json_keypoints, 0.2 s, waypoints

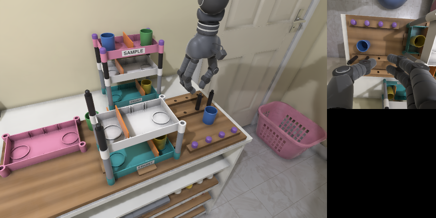R 661 -389 206, -1 1 -100, 37 93 0, 25, tips 0 -24 177, 15 23 178, -15 23 179. Base. Camera 383 116 577, 48 -58 -66, -74 -67 6
{"arm": {"points": [662.2, -389.5, 326.4, 653.1, -409.6, 206.4, 669.6, -367.9, 206.5], "thumb": [0.0, -24.2, 176.8], "index": [15.2, 23.0, 178.0], "middle": [-15.2, 23.2, 178.5]}, "base": [0.0, 0.0, 0.000]}

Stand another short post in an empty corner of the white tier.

{"arm": {"points": [660.4, -438.3, 311.9, 651.5, -459.5, 192.0, 668.1, -417.6, 191.8], "thumb": [0.0, -24.2, 176.9], "index": [15.2, 23.3, 178.1], "middle": [-15.2, 23.1, 178.6]}}
